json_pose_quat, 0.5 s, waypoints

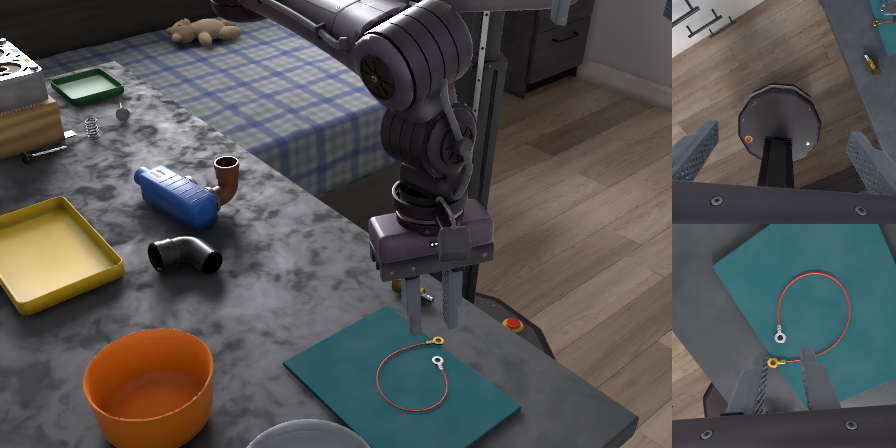R 597 -196 60, 7 8 -99, 12 -99 -7, 28. L 447 8 327, 0 0 -100, 0 -100 0, 110. Camera 1155 -351 564, -82 8 -56, 10 99 0
{"right": {"position": [0.597, -0.196, 0.060], "rotation": [0.037, -0.997, -0.059, -0.035], "gripper": 0.028}, "left": {"position": [0.447, 0.008, 0.327], "rotation": [0.001, -1.000, 0.000, 0.001], "gripper": 0.110}}

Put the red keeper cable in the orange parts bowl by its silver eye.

{"right": {"position": [0.603, -0.192, 0.035], "rotation": [0.001, -0.998, -0.062, 0.001]}, "left": {"position": [0.444, 0.014, 0.327], "rotation": [0.001, -1.000, 0.000, 0.000]}}
